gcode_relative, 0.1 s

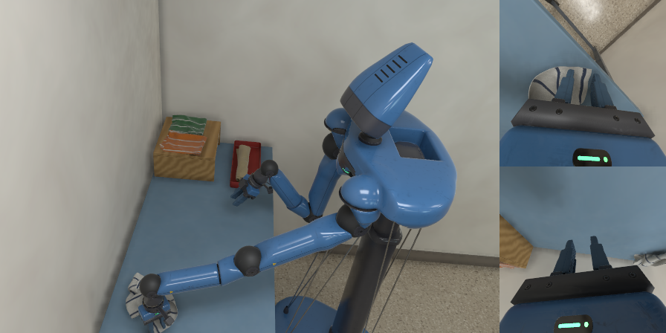R 465 -198 976, 57 0 -82, -28 94 -20, 30. L 701 369 856, -4 -2 -100, 83 56 -4, 33. Base. Camera 471 1289 2245, -3 -81 -59, -100 -3 9

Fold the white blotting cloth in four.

T2 G91 G1 X0.1 Y0.5 Z-2.1
